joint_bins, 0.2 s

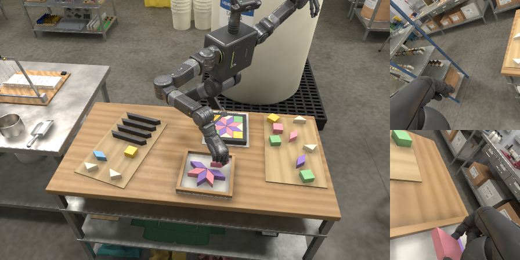R joints 87 85 -78 84 86 -57 6, 493 -566 90, 0 1 -100, 99 -10 0, 18, tips 15 24 124, 15 69 125, 7 45 63, -10 43 56, -22 42 51. L joints 163 62 -86 107 115 -115 51, 265 288 452, 0 0 -100, -100 0 0, 96, tips 15 12 123, 21 -106 124, 4 -106 125, -13 -107 122, -28 -104 102. Torso joints 240. Base. Camera 1071 -1229 1100, -54 48 -69, 67 74 -1

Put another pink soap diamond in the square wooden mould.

128 128 128 127 128 128 128 7 128 128 128 128 128 128 128 128 128 128 128 128 128 128 128 128 128 128 128 128 128 128 255 128 128 128 128 128 128 128 128 128 128 128 128 128 128 128 128 128 128 128
